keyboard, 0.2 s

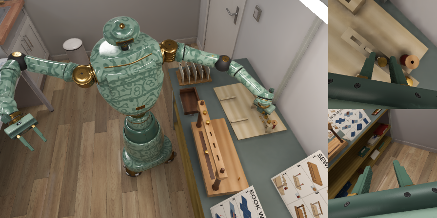R -562 780 447, 63 53 -57, -67 0 -74, 46. L 562 1077 811, 33 91 26, 62 0 -78, 30. Base. Camera 1173, -3 79 62, 100 4 0

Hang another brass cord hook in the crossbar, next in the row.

L> f1 x21
